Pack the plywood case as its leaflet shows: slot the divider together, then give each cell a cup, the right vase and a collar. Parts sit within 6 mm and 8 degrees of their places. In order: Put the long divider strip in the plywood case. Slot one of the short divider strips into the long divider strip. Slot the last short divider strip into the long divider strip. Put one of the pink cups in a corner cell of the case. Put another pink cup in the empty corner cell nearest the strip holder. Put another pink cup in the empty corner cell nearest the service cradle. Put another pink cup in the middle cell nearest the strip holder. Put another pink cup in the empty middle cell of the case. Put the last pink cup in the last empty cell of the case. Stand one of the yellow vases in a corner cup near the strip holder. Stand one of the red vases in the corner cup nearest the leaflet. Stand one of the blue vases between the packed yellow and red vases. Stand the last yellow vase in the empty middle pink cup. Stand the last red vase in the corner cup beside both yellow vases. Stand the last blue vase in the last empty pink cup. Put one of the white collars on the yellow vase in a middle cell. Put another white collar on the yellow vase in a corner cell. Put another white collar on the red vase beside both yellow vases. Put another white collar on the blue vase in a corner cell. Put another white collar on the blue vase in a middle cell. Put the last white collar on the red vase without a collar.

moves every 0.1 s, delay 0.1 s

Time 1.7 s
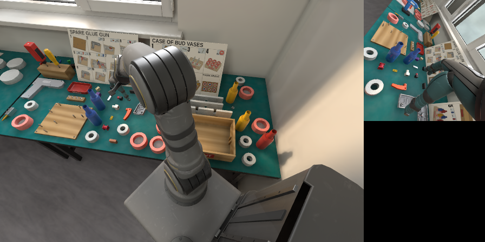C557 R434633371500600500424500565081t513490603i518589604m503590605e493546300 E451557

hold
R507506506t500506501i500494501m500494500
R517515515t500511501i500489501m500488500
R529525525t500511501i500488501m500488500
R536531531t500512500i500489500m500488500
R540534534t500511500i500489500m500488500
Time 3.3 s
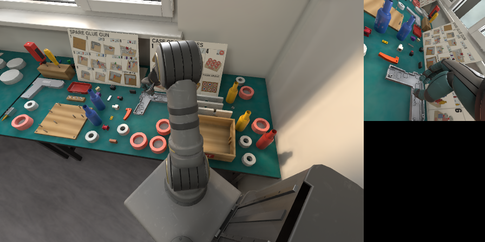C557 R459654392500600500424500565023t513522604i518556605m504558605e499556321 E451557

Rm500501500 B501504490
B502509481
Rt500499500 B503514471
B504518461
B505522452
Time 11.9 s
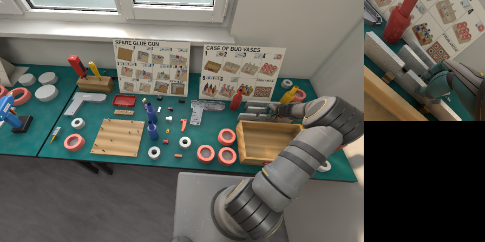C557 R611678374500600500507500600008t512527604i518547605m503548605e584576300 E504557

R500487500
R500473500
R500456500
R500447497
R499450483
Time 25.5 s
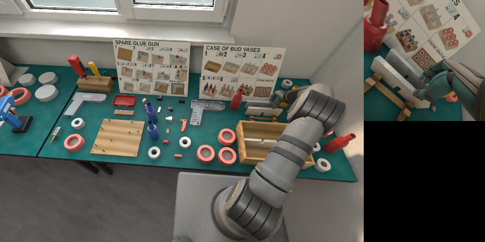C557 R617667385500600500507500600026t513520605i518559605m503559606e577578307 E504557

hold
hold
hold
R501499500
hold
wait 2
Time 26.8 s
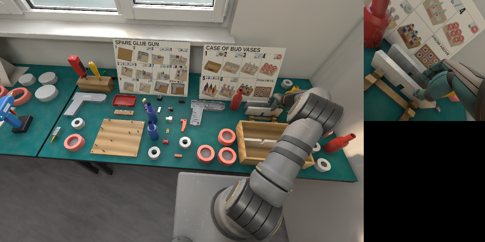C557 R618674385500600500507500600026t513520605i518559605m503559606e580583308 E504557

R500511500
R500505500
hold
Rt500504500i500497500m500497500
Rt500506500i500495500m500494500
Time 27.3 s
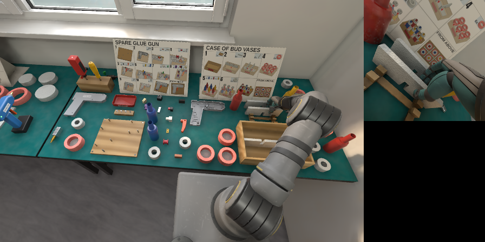C557 R618678385500600500507500600026t513520605i518559605m503559606e581584308 E504557

Rt500506500i500495500
Rt500505500i500495500m500494500
Rt500505500i500495500m500494500
Rt500505500i500495500m500494500
Rt500505500i500494500m500494500
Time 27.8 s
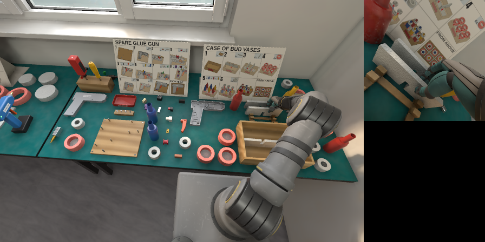C557 R618678385500600501507500600010t513528605i518551606m503551606e581584308 E504557

Rt500500499i500494499m500499499
Rt500506498i500498499m501498498
Rt501511496i500497498m501497498
Rt501515495i499495497m500496498
hold
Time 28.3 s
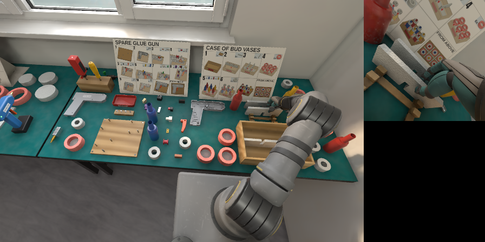C557 R618678385500600500507500600008t513529605i518549605m504549606e581584308 E504557

Rt501512496i499493498m500495498
hold
hold
R500487500
R500472500
R500455500500497500500
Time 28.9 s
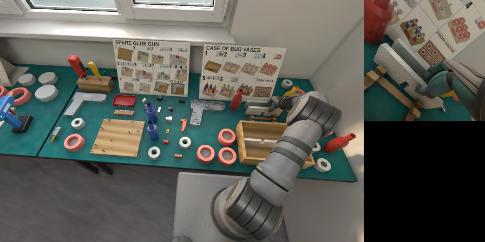C557 R618676385500600501507499600007t513529604i517549605m503549606e580582308 E504557

R500444500500494500500
R500439500500488500500
R500437499500482500500
R500438499500478500500
R500438499500477500500
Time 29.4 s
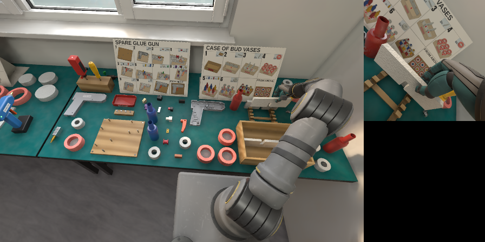C557 R618651385500600501492499600007t513529604i517549605m503549605e577573304 E504557

R500439500500476500500
R500441498500476500500
R496452488500476500500
R492465475501476501500e501492491
R491480460501476501500
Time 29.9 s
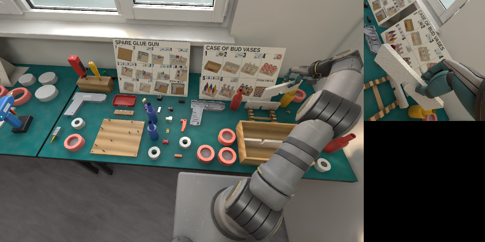C557 R617627383500600501458499591007t513529604i517549605m503549605e579572301 E504557

R494490449501476501500
R499497442500476501500
R504500440500476501500
R509501440500476501500
R513502442500476501500
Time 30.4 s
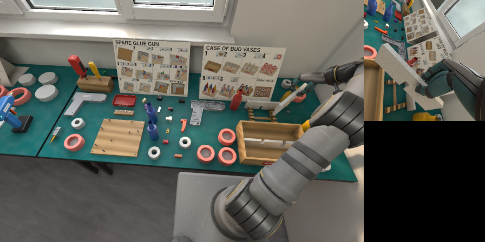C557 R616624361499600503429497570007t513529604i517549605m503549605e580565292 E504557

R515508448500476501500
R514516456500476501500
R510532471500476501500
R505546485499476501500
R501556495499475501500
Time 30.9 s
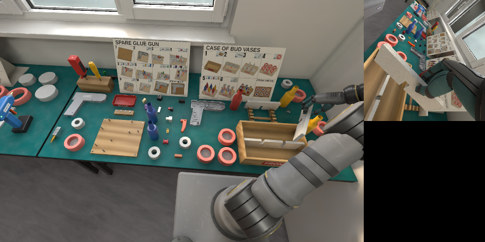C557 R622630342497600503409496541007t513529604i517549605m503549605e586569291 E504557

R500559500500476500500
R500557500500478500500
R500550500500481500500
R500533500500487500500
hold
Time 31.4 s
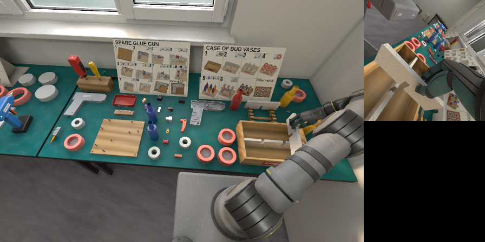C557 R622654341495600501401495509007t513529604i517549605m503549605e592584297 E504557

R499504501
hold
hold
R500500500
hold
R500502500501499500500
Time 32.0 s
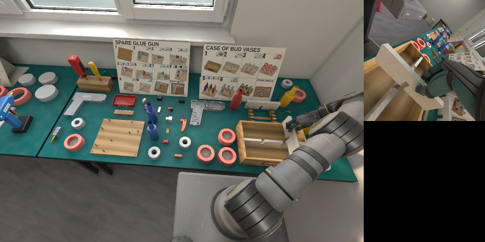C557 R622656341496600501400496506007t513529604i517549605m503549605e592585297 E504557

R500504500503496501500
R500508499504495502500
R500510498t500511497i500492497
R500511497
R500511497
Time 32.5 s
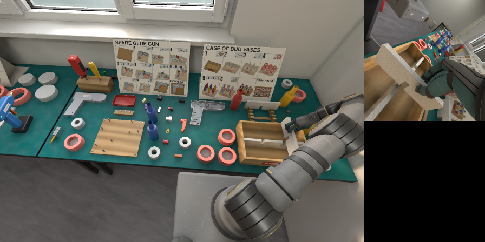C557 R622659341494600504400494501007t513529604i517549605m503549605e593587297 E504557

R500512498499500500500
R500514500497500500500
R500515503496500500500
R500516504495500500500
R500513503
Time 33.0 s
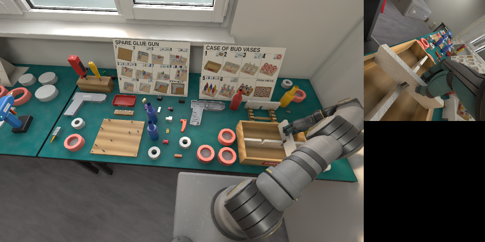C557 R622665341494600501400494501007t512529605i518549605m503549605e594592299 E504557

R500508502
R500503501499500500500
hold
hold
hold
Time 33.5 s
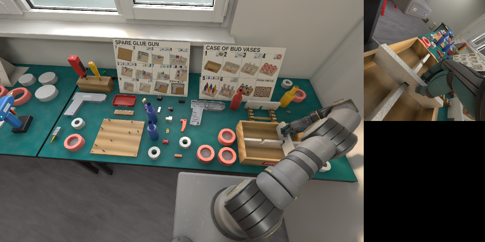C557 R622668341493600498400493501007t512529605i518549605m503549605e594595300 E504557

R499500500501503497500
R498501500501506495500
hold
hold
R500500500500501499500t502512496i500494498m500496499
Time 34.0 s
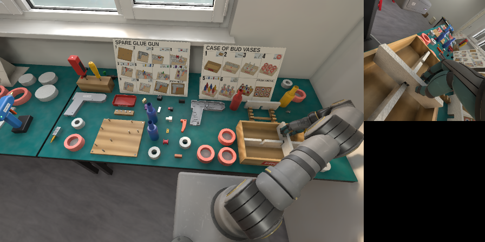C557 R621668341498600500400498506007t512529605i518549605m503549605e593590299 E504557

hold
hold
R500502500501500500500
R500504500
R500507500
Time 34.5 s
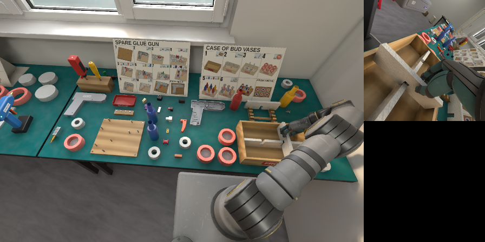C557 R622669341498600500400498507007t513529605i518549605m503549606e593590299 E504557

R500508501
R500506501
hold
hold
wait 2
R500500500
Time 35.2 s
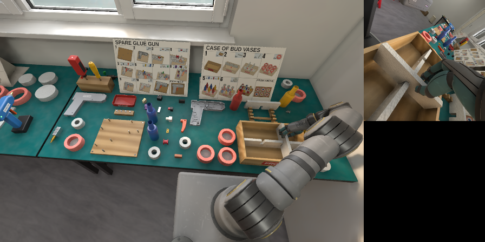C557 R622671341498600500400498507007t513529605i518549605m503549606e593592299 E504557

hold
R499501500
hold
R499500500
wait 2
R500506500501499502500
R501512500501498503500
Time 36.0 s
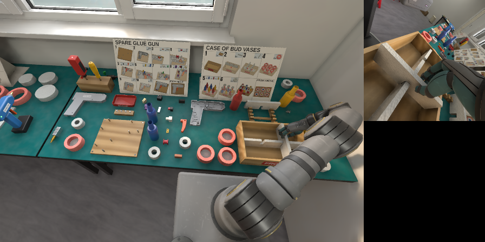C557 R621672341498600501400498507007t513529605i518549605m503549606e594592299 E504557

R501516500
R501514501501499501500
hold
hold
hold
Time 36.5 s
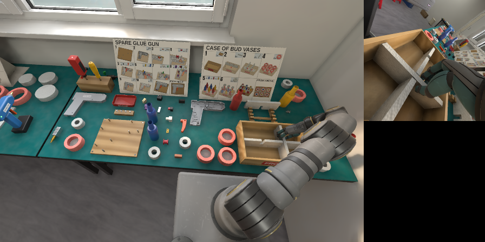C557 R622677341495600502400495505007t513529605i518549605m503549606e595597299 E504557

R500500500
hold
Rt501509497i499495498m500496498
Rt500503499i500498499m500499499
Rt500499500i500501500m500501500
Rt500499500m500502500
Rt500498500i500502500m500502500
Rt500498500i500503500m500503500
Rt500495500i500506500m500506500
Rt500495500m500506500
hold
